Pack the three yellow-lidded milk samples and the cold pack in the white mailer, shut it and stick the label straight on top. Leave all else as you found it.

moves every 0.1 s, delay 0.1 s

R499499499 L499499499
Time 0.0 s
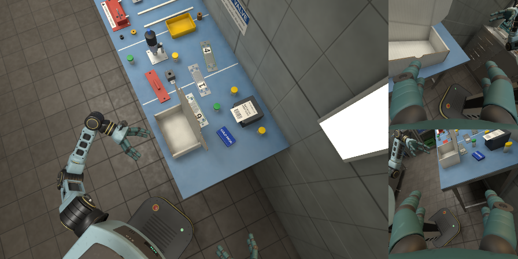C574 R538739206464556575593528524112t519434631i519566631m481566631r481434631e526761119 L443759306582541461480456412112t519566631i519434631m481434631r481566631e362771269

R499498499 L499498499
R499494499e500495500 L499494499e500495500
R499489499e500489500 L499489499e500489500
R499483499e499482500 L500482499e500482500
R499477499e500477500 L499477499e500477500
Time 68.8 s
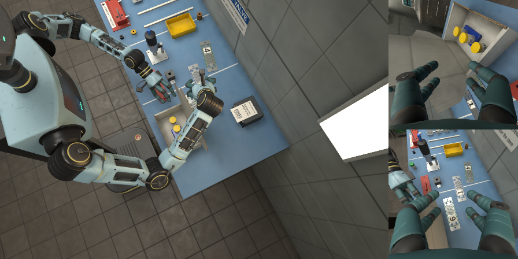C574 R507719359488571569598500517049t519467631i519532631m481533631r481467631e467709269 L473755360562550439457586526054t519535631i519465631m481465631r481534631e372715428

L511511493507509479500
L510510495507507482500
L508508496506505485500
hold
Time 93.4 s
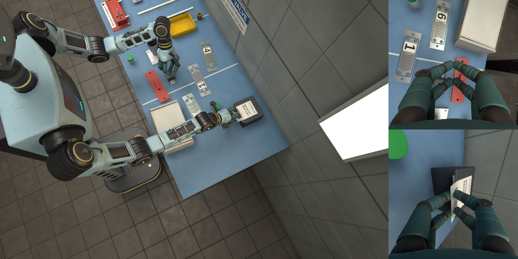C574 R554773346575557534552418524000t519496630i519507631m481507631r481495630e446724291 L475753392507590457420479444000t519506631i519493631m481493630r481506630e397722403

R497460498r500511494
R498455499
R500452500
R500454501
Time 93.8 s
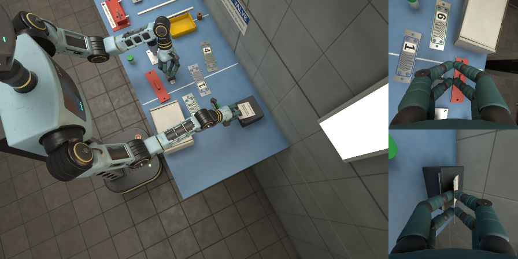C574 R553761346575557534552418524000t519496630i519507631m481507630r481496629e445725289 L474753392507590457420479444000t519506631i519493631m481493630r481506630e397722403

R500466500
hold
hold
hold
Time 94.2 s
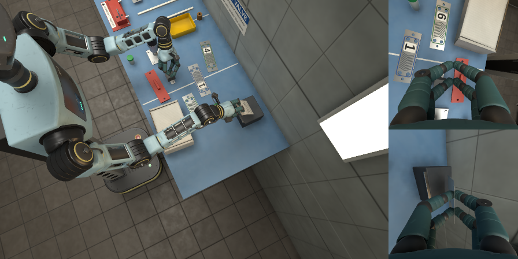C574 R553751346574558534552418524000t519496630i519507631m481507630r481496629e445725289 L474753392507590457420479444000t519506631i519493631m481493630r481506630e397722403

hold
hold
R478497497500501500500 L495500479500502500500
R456495494500502500500 L490499457500504500500e493507492
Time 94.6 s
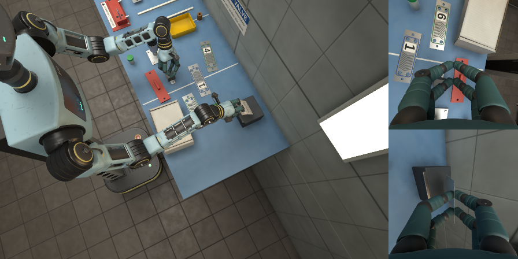C574 R553750346575557534552418524000t519496630i519507631m481507630r481496629e444725289 L474753392507590457420479444000t519506631i519493631m481493630r481506630e397722403

R438494492500503500500t500506497i500483491r500510495 L486499438500506500500e491507493
R431492490500503499500 L484498435500506500500e492506492
R430493490500503499500 L487499452500505500500
R431495490500503499500 L493500473
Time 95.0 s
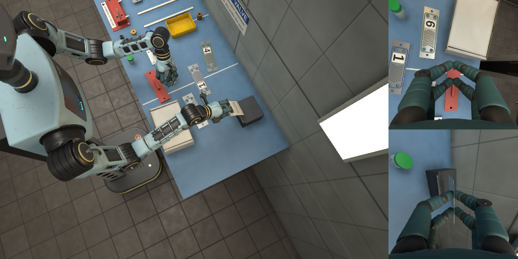C574 R534748344576557532553418522000t519495630i519507631m481507630r481495629e426732286 L470753375504590457417480449000t519506631i519493631m481493630r481506630e394725400

R432497490500503500500
R432498490500503500500
R431499489
R430500488500502500500
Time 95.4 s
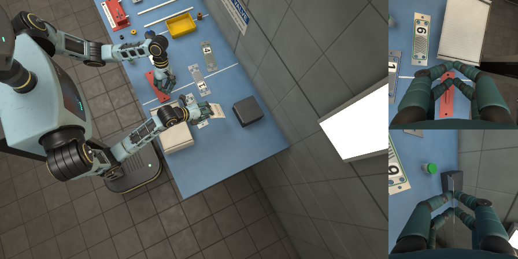C574 R513748341577557530553418521000t519495630i519507631m481507630r481495629e406733282 L469753370503590457416479450000t519506631i519493631m481493630r481506630e394725399

R431501487
R431503486e446484468
R432505486e450480463
R433507486e451474463
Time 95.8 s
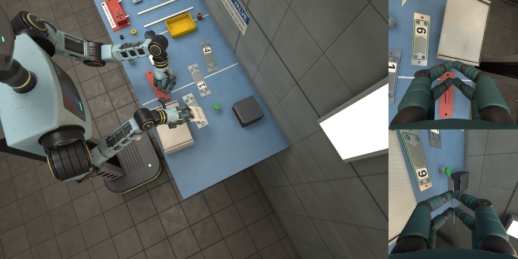C574 R491748337577557529553418520000t519495630i519507631m481507630r481495629e387728273 L469753370503590457416479450000t519506631i519493631m481493630r481506630e394725399

R441507488e455472471
R452506490e463473479
R469504494
R484502496 L499499500
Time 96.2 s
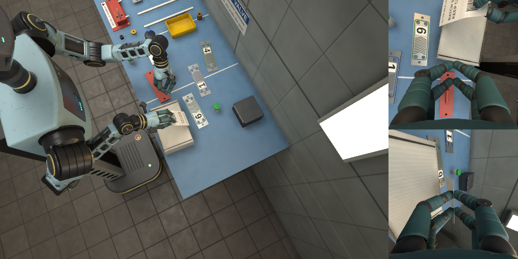C574 R473750333577557528553418520000t519495630i519507631m481507630r481495629e374720265 L469753370503590457416479450000t519506631i519493631m481493630r481506630e394725399

R494500499
Rm500484492r500509496
hold
hold
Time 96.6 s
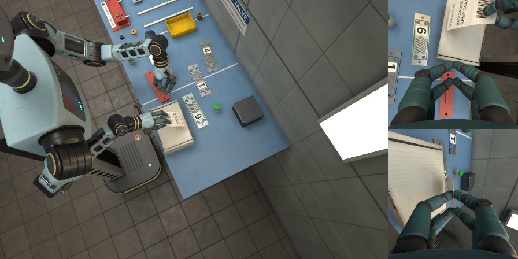C574 R471751333577557529553418520000t519495630i519507631m481507630r481495630e372719264 L469753370503590457416479450000t519506631i519493631m481493630r481506630e394725399

hold
R499511499 L508504482
R498522499 L517509464
R495527497 L524513449
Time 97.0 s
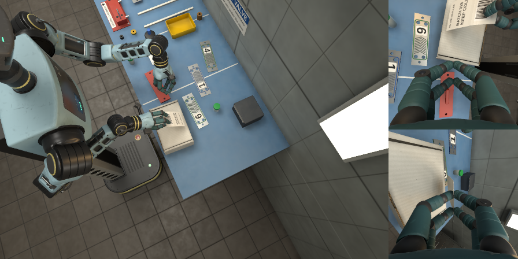C574 R470752333577557528553418520000t519495630i519507631m481506630r481495630e373719264 L470753368503590457416479450000t519506631i519493631m481493630r481506630e396724397

R491526495 L527514444
R488523494 L527514442
R486521494 L527514443
R487520496 L525515446
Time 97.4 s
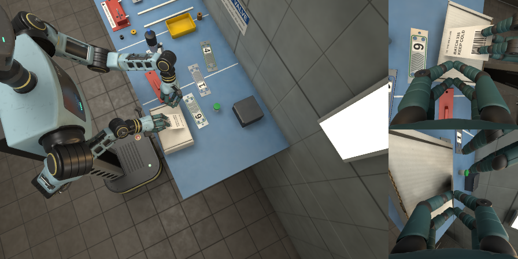C574 R468760332577557528553418520000t519495630i519507631m481506630r481495630e370717264 L479758351502590457416479450000t519506631i519493631m481493630r481506630e404721387

R489520497t500506498i500483490 L522516452e524482480
R492517497 L516518465e519484491
R495513498 L510519479e513488500
R496507499 L505519491e506494502
